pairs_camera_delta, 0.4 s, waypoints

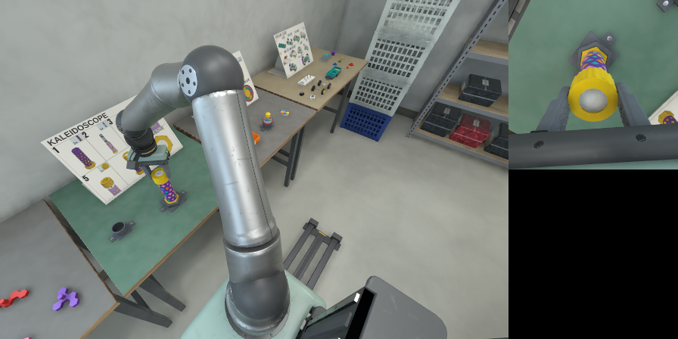R -335 19 744, 0 66 75, -100 7 -6, 50. Base. Camera 1537, 0 -66 -75

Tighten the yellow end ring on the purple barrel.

rotation rx=+0.0 ry=+32.8 rz=+36.9 grip=-6
